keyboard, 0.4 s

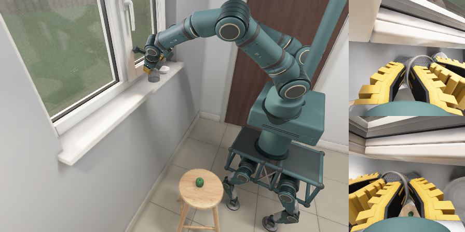R -107 370 1003, -56 77 -31, 9 43 90, 5. L -129 371 946, -22 77 60, 53 -43 74, 5. Camera 1336, 0 58 82, 100 0 0

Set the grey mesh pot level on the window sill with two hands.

R> k1 z15 L> s1 i1 z10
